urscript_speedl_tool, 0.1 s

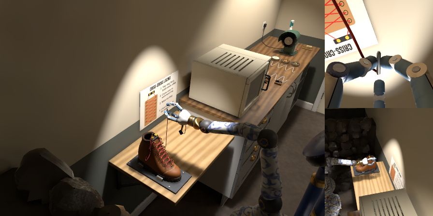R 74 921 1385, -83 2 56, -38 -75 -54, 24, tips 0 -11 147, 9 5 147, -33 20 149. Base. Camera 2038, 3 54 84, 100 -5 0

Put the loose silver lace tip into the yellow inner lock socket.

speedl(in_tool([0.113, 0.093, -0.022, -0.28, 0.29, -0.47]), a=5)
rq_move(239)
set_thumb([0.000, 0.000, 0.000])
set_index([0.000, 0.000, 0.000])
set_middle([0.000, 0.000, 0.000])
set_base([0.000, 0.000, 0.00])
